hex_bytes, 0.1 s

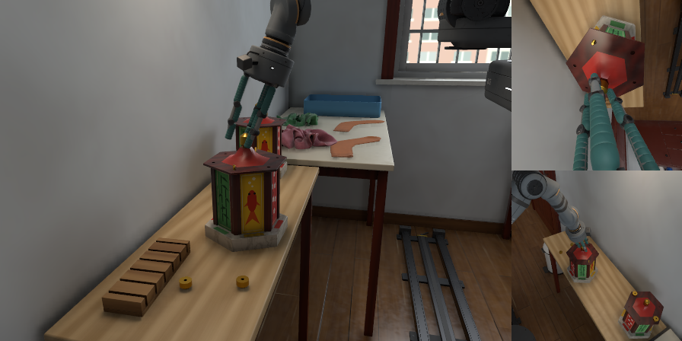R -35 213 890, -37 93 -5, 92 37 11, 43. Base. Camera 1214, 0 31 95, 100 1 0

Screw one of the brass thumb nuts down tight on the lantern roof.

8027DC7B5800800800A90800800800
